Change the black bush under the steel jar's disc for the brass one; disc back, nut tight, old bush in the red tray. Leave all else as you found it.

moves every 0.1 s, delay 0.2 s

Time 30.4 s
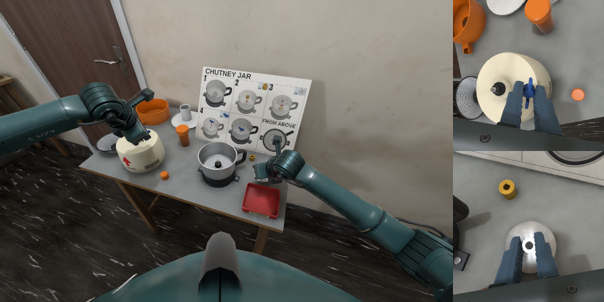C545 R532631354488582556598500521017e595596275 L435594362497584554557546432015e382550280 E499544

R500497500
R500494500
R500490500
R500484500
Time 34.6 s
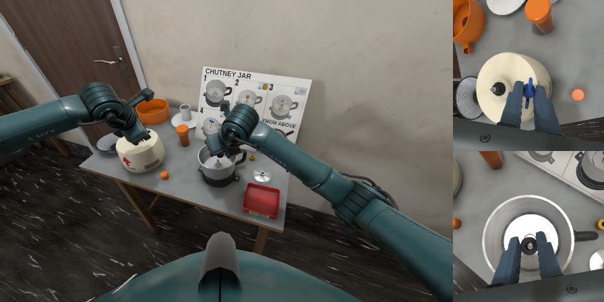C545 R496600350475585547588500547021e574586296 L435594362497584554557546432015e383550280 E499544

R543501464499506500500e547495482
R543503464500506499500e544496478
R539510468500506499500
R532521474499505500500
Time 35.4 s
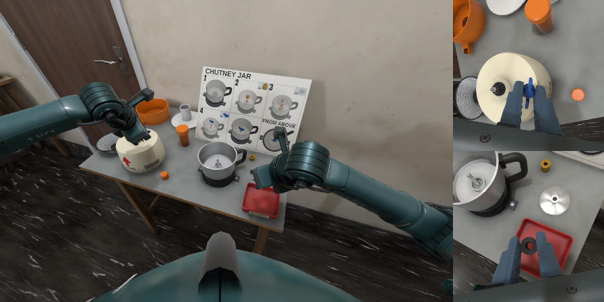C545 R525609326482585550594500534021e603587277 L435594362497584554557546432015e382550280 E499544

R500519500
R500508500
R500502500
hold
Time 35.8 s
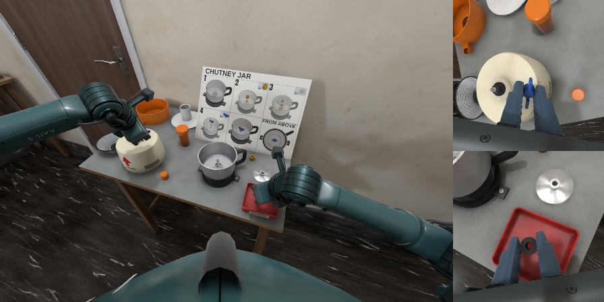C545 R525620326482585549594500534021e604589273 L435594362497584554557546432015e382550280 E499544

hold
R500507500
R500515499
R500519499
R500518500
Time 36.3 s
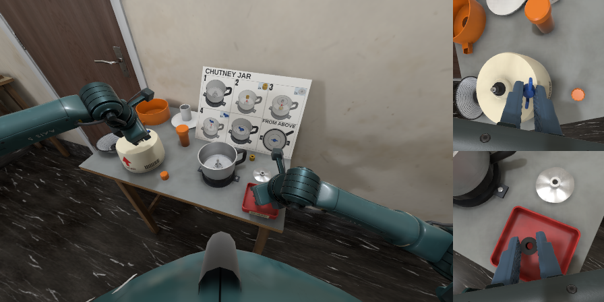C545 R526623326482585549594500533021e604590272 L435594362497584554557546432015e382550280 E499544

R500515500
R500509500
R500504500
hold
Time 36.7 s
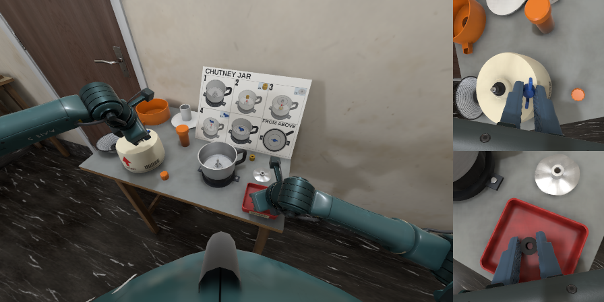C545 R525629326482585550594500533021e604591270 L435594362497584554557546432015e382550280 E499544

hold
R500503499500500500512
hold
hold
hold
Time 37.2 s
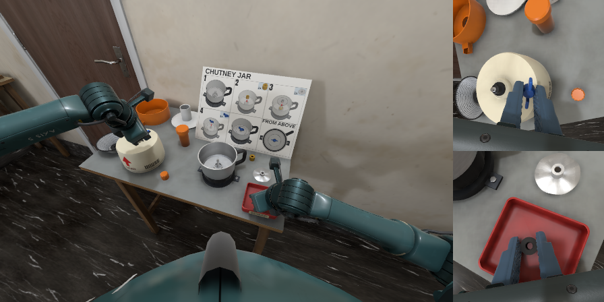C545 R525629326482585550594500533026e604592270 L435594362497584554557546432015e382550280 E499544

R500496500
R500488500
R500476501
R499465501
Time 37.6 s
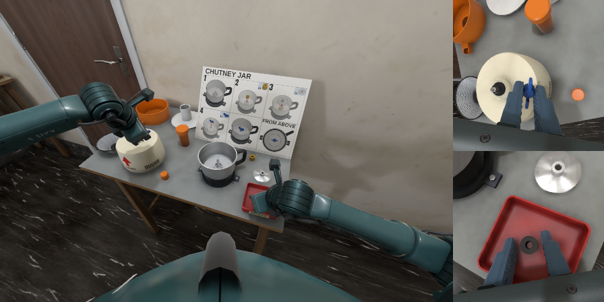C545 R525628326482585550594500533033e604591271 L435594362497584554557546432015e382550280 E499544

R499456501
R499451502
R499457509499497500500
R499470519500491500500
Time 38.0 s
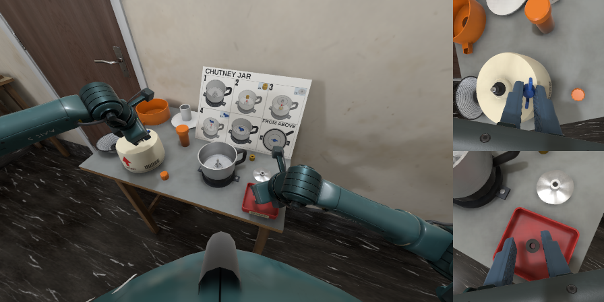C545 R525613326482585550594500534033e603587277 L435594362497584554557546432015e382550280 E499544

R499484530500485500500
R499492538500482501500
R498497542501481501500
R498499543501481501500
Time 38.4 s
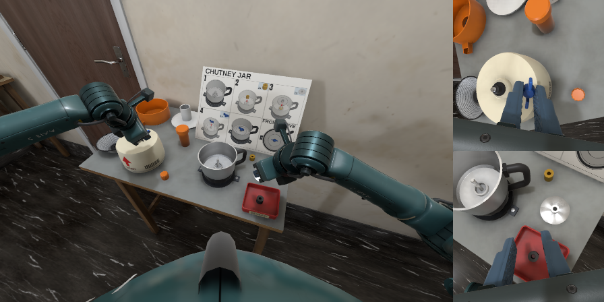C545 R525602335475585546588500548033e603581283 L435594362497584554557546432015e382550280 E499544

R498500542501480501500
R498500541501480501500
R498501541501480500500
R499502541501481500500
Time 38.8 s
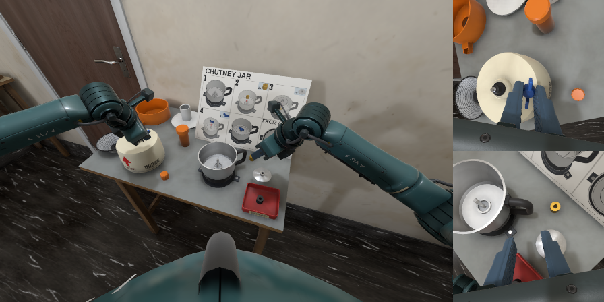C545 R524602353461584538571501570033e601577288 L435594362497584554557546432015e382550280 E499544

R499507537501482500500
R499515530501485501500
R500526520501490500500
R500537510
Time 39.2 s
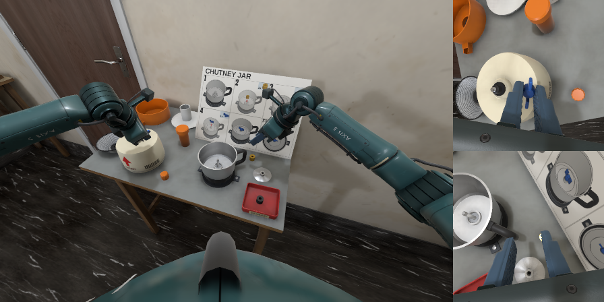C545 R523603369452583527550500587033e592574296 L435594362497584554557546432015e382550280 E499544

R500540502
R500533499500500500500
R500520499
R500509500
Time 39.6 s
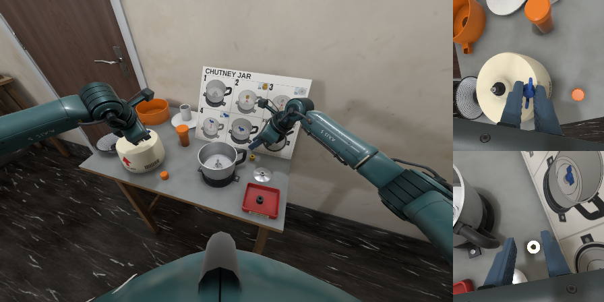C545 R523619373450583525544500590033e589578295 L435594362497584554557546432015e382550280 E499544

hold
hold
hold
R501508500
R501516500
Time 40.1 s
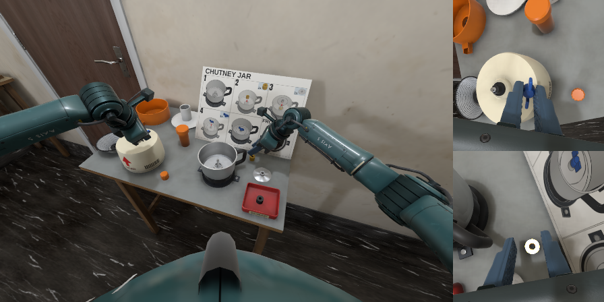C545 R523621373450583525544500590033e589579295 L435594362497584554557546432015e382550280 E499544

R500520499
R500517500
R500513500
R500507500
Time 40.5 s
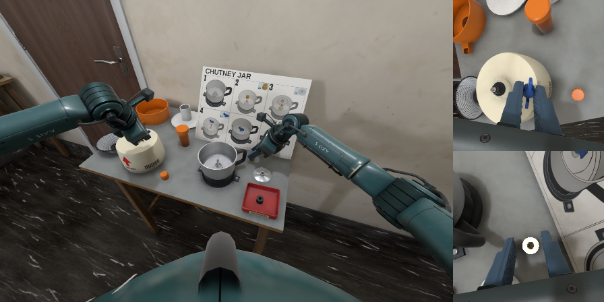C545 R523628373450583524544500590033e588581294 L435594362497584554557546432015e382550280 E499544

R500503500
hold
hold
R500500500500500500467
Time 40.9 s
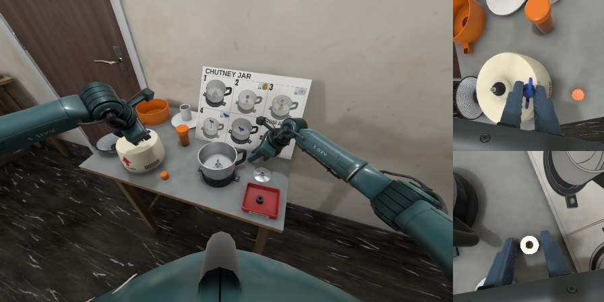C545 R523630373450583525544500590033e587582294 L435594362497584554557546432015e382550280 E499544

hold
hold
hold
hold
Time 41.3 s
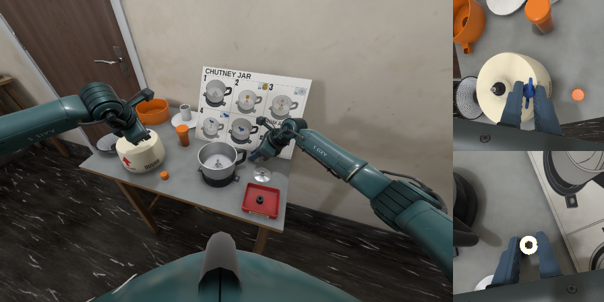C545 R523630373450583525544500590020e587582294 L435594362497584554557546432015e382550280 E499544

hold
R500493500
R500484500
R500471500
R500460500
R500450500
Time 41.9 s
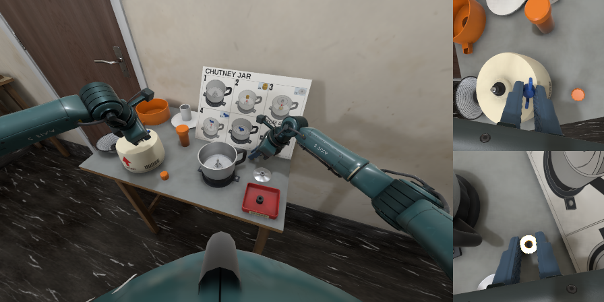C545 R523626373450583525544500590019e589580294 L435594362497584554557546432015e382550280 E499544

R498446500500501500500
R492455496500504500500
R484468491500508500500
R473484485500514500500
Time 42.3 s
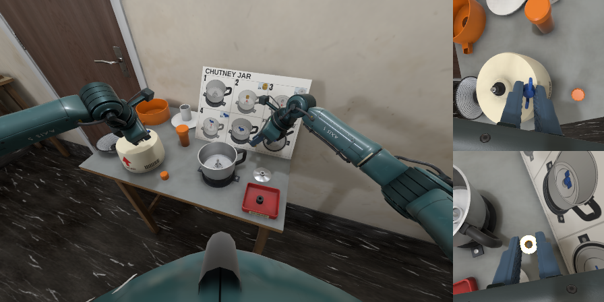C545 R522605372451583526546500589019e591573297 L435594362497584554557546432015e382550280 E499544

R465494481500518501500
R462500479500519501500e483512502
R462500478500520500500
R462500478500520500500
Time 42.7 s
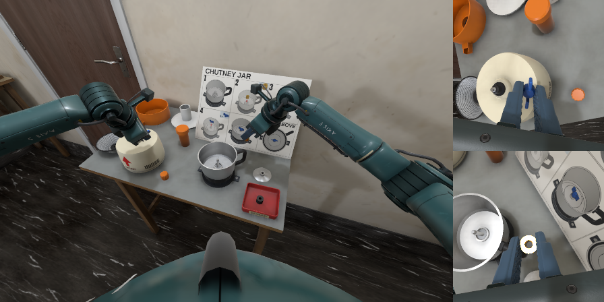C545 R511599366457583535563500578019e588575298 L435594362497584554557546432015e382550280 E499544

R463502478501520500500
R469509482501517501500
R476516486500513501500
R488521492500507500500
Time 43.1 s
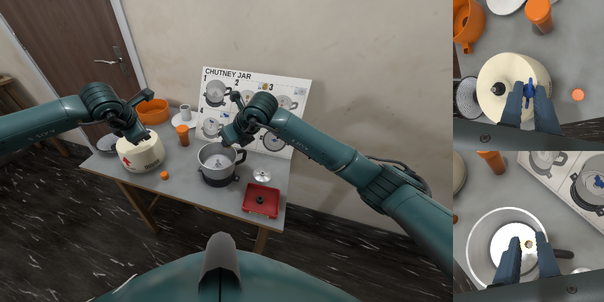C545 R496600357469583546582499557019e576579300 L435594362497584554557546432015e383550280 E499544

R496521497
R500514499
hold
R500501500
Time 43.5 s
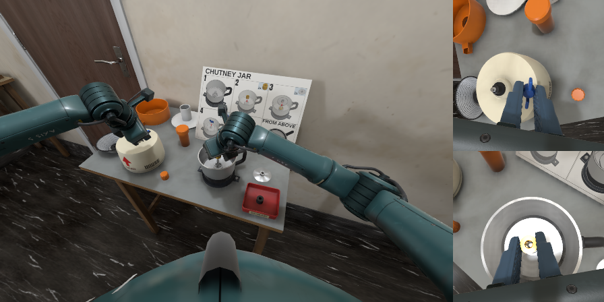C545 R491608354473583549587499549019e573583299 L435594362497584554557546432015e382550280 E499544

hold
hold
R499501500499501500500
R499503500
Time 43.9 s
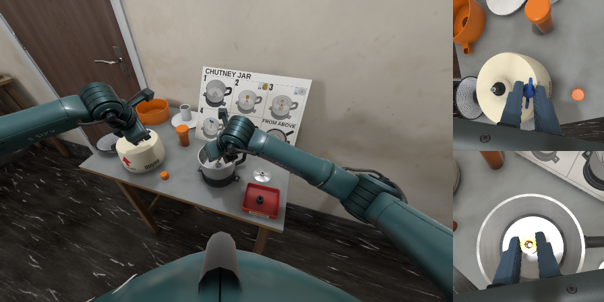C545 R491609354473583549587500549019e573583299 L435594362497584554557546432015e382550280 E499544

R499505500
R500508500
R500512500
R500515500
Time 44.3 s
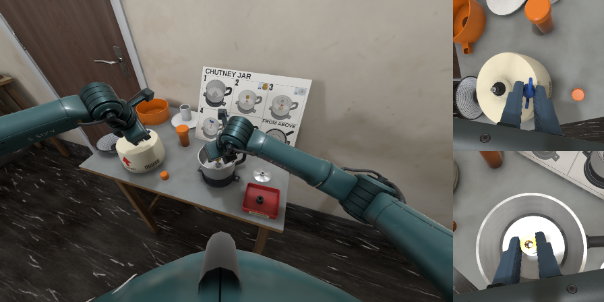C545 R491610354473583548587500549019e573583298 L435594362497584554557546432015e382550280 E499544

R500517500
R500516500
R500513500
R500508500
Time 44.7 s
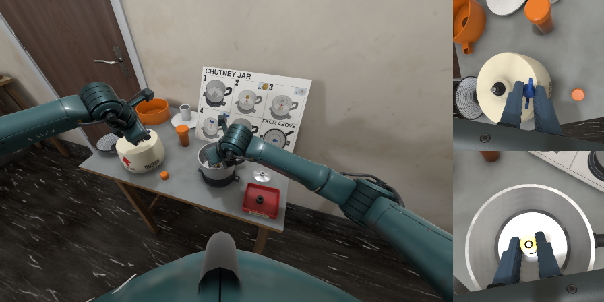C545 R491617354473583548587500549019e573586296 L435594362497584554557546432015e382550280 E499544

R500504500
hold
hold
R500502500500500500513
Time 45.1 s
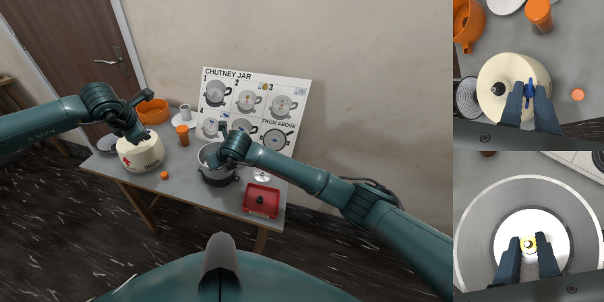C545 R491619354473583549587500549019e573587296 L435594362497584554557546432015e382550280 E499544

hold
hold
hold
R500498500
R500492500
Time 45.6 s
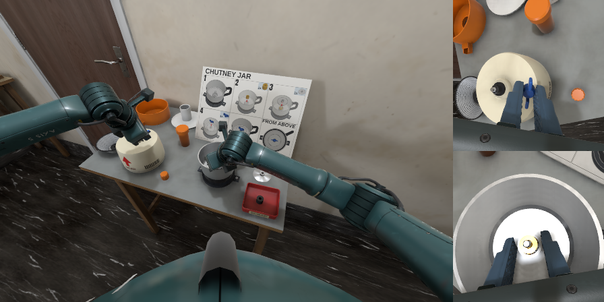C545 R491620354473583549587500549032e573587296 L435594362497584554557546432015e382550280 E499544

R500483500
R500475500
R503468500
R510464500500502500500
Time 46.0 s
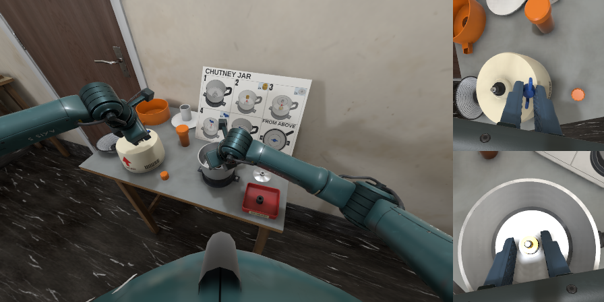C545 R491615354473583549587500549032e573584297 L435594362497584554557546432015e382550280 E499544

R523471500500505500500
R539484501500509501500
R551495501500511501500
R555499500500511500500
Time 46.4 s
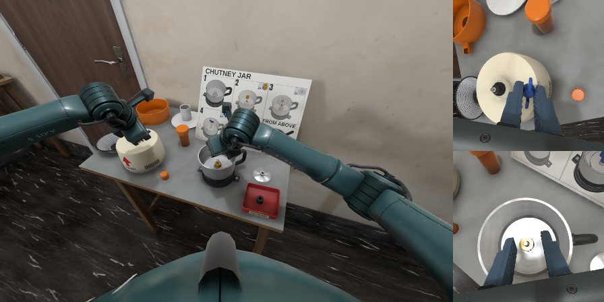C545 R498602354475583550590500545032e579581298 L435594362497584554557546432015e383550280 E499544

R554501500501511500500
R554502500501511500500
R546510500500510500500
R532521500500507500500
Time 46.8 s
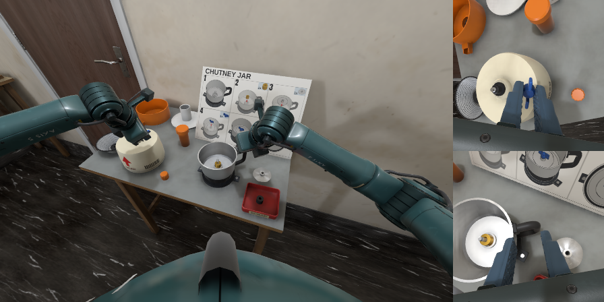C545 R520602354483582554596501529032e595580290 L435594362497584554557546432015e382550280 E499544

R518533500500504500500
R508540500
R502538500
R499529500
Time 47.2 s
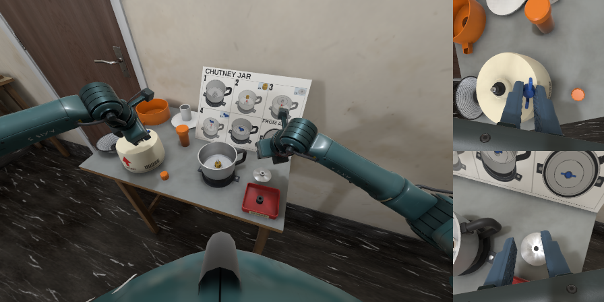C545 R532612354488582556598501521032e601584283 L435594362497584554557546432015e382550280 E499544

R499518500
hold
hold
hold
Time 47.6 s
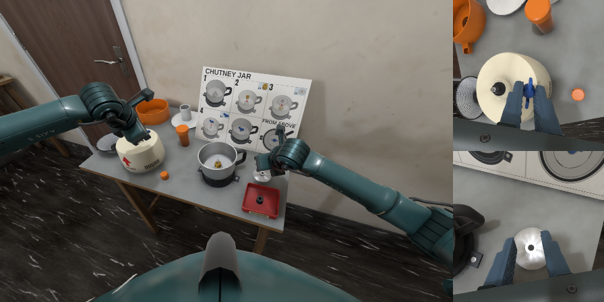C545 R532623354488582556598501521032e600586281 L435594362497584554557546432015e382550280 E499544

hold
R499507499
R498514498
R498518498
R500516500
